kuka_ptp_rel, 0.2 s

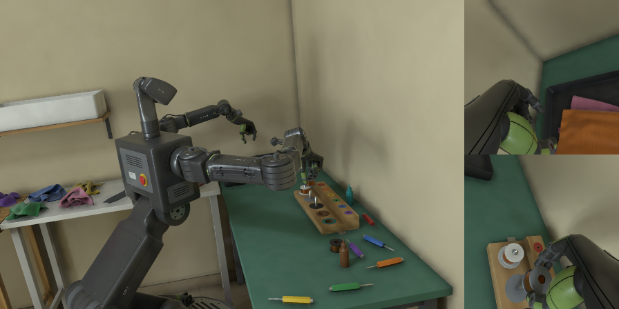R joints 99 82 -94 116 -103 60 -153, 458 -355 110, 0 0 -100, 98 18 0, 36, tips 15 20 124, 24 70 125, 7 72 125, -10 43 56, -22 41 51. L joints 91 33 -80 68 -109 64 -152, 675 189 148, 3 -4 -100, -99 16 -4, 25, tips 15 -19 124, 15 -75 125, 6 -43 74, -10 -40 66, -21 -39 60. Torso joints 281. Base. Camera -655 -1244 663, 62 73 -29, 74 -67 -12

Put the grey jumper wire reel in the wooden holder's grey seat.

R: PTP_REL {A1 -0.32, A2 0.04, A3 -0.15, A4 -0.01, A5 -0.27, A6 -0.40, A7 0.05}
R: GRIP(21.0)
L: GRIP(24.9)
